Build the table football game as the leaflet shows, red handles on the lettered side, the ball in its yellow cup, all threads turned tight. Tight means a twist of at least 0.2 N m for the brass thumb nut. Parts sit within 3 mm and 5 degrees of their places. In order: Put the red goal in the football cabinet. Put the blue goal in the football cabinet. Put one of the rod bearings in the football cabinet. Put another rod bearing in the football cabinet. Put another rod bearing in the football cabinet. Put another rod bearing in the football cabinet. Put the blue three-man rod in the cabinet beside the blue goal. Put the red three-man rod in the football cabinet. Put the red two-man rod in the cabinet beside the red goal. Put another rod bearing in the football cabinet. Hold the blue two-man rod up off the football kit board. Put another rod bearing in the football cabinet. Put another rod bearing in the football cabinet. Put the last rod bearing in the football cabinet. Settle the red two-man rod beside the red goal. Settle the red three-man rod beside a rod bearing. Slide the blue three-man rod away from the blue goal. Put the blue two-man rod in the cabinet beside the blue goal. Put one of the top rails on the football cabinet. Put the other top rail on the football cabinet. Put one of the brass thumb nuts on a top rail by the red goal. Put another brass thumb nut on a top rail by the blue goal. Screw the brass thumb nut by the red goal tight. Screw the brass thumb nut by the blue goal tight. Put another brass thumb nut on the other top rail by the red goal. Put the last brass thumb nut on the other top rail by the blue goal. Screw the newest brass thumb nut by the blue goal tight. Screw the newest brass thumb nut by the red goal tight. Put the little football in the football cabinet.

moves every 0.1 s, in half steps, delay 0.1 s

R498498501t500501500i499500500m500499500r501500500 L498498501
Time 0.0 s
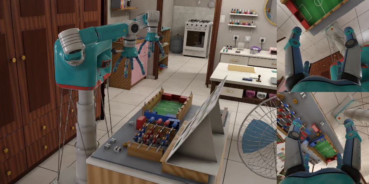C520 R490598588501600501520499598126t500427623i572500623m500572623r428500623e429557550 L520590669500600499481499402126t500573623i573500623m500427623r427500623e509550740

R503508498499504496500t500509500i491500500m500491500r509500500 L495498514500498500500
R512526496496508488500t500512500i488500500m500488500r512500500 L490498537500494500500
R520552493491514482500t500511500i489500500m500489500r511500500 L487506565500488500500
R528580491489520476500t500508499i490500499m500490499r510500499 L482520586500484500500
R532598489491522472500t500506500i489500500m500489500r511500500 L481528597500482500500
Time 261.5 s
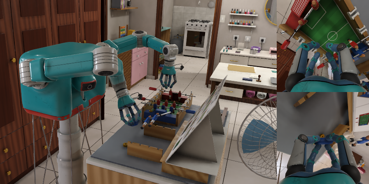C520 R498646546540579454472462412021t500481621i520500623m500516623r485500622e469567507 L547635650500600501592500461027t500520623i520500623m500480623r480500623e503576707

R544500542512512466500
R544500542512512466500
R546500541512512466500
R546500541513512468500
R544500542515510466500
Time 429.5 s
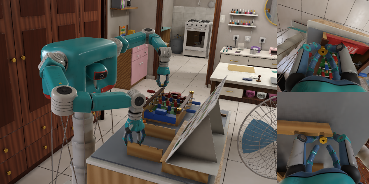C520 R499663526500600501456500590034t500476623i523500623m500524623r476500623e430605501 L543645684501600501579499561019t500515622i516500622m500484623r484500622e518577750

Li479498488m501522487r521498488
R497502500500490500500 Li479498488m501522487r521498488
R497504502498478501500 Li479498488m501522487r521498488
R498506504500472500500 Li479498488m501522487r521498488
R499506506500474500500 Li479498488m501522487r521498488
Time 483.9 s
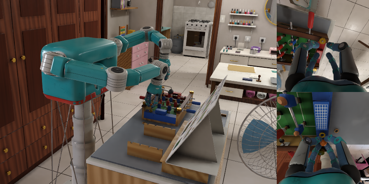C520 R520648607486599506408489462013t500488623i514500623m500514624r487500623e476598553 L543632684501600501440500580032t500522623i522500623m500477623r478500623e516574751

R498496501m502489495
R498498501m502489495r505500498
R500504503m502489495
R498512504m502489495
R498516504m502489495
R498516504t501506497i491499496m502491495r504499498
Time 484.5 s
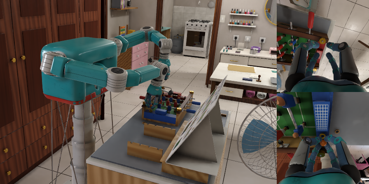C520 R520650608486599506408489462013t500488623i514500623m500514624r487500623e476599554 L543632684501600501440500580032t500522623i522500623m500477623r478500623e516574751

R498514504i492499497m502492497r503499499
R500510503m502492497
R498510501m502492497
R497508500i490499496m502491496
R497504500m502491496
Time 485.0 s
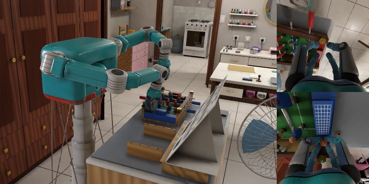C520 R520655609486599506408489462013t500488623i514500624m500514624r486500623e476601554 L543632684501600501440500580032t500522623i522500623m500477623r478500623e516574751

Ri492499496m502491495
R498500501i491499496m502490495r505499498
Rt501507497i490499495m502489495r506499497
Rm502489495
R498498501m502489495
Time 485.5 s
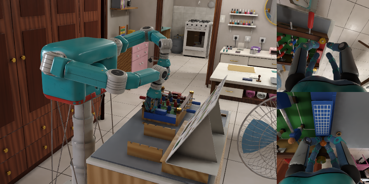C520 R520655608486599506408489462013t500488623i514500623m500514624r487500623e476601554 L543632684501600501440500580032t500522623i522500623m500477623r478500623e516574751

Rt500505498i492500497m502492496r504500498
R498496501t500502499i497500499m501497499r501500499
Rt500499500i501500500m500501500r499500500
Rt500498500i502500500m500502500r498500500
Rt500497499i503500499m500503499r497500500
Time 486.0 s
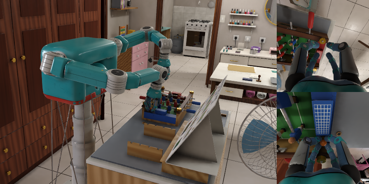C520 R520655608486599506408489462016t500486624i515500624m500515624r486500623e476601554 L543632684501600501440500580032t500522623i522500623m500477623r478500623e516574751

Rt500496500i503500500m500504500r496500500
Rm500503500r497500500
Rt500498500i501500500
R498494501 L498496501
R498476501 L498484501
R498458501 L498470501
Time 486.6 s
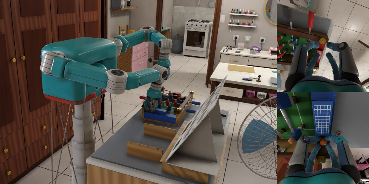C520 R520654608486599506408489462023t500482623i518500624m500519624r483500623e476601554 L543632684500600501440500580032t500522623i522500623m500477623r478500623e516574751

R496446501 L497462500
R492442503499500498500m500499500 L497462500
R480432510498500494500e501476492 L498466501
R466420515496500488500m500499499e500466483 L498472501498500501500
R456414518494500485500 L498482501e496490501
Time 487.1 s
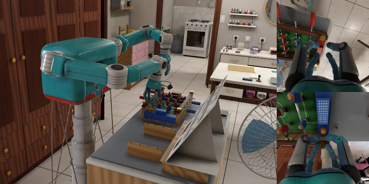C520 R519641609488599505408491462023t500482623i518500623m500519624r482500623e476594553 L543623684501600501440500580032t500522623i522500623m500477623r478500623e516571751

R454414519494500485500e498434487
R465430516496500488500e496436495
R476454511498500494500
R486476505499500498500
hold
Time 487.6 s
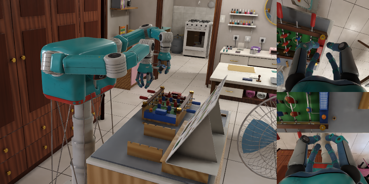C520 R509622613500600500408500462022t500482623i518500623m500518623r482500623e476580549 L542622684500600500440500580032t500522623i522500623m500477623r478500623e515570751

hold
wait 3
R498500501
hold
hold
hold
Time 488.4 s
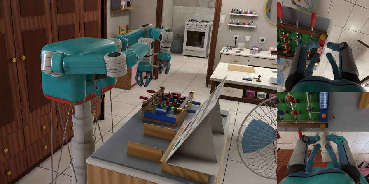C520 R509622613500600500408500462022t500482623i518500623m500518623r482500623e476580550 L543622684500600500440500580032t500522623i522500623m500477623r478500623e515570751

hold
hold
hold
hold
hold
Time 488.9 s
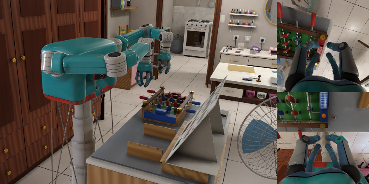C520 R509622613500600500408500462022t500482623i518500623m500518623r482500623e476580550 L543622684500600500440500580032t500522623i522500623m500477623r478500623e515570751

hold
hold
hold
hold
hold
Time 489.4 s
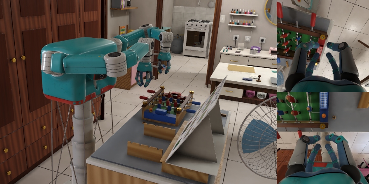C520 R509622613500600500408500462022t500482623i518500623m500518623r482500623e476580550 L543622684500600500440500580032t500522623i522500623m500477623r478500623e515570751

done
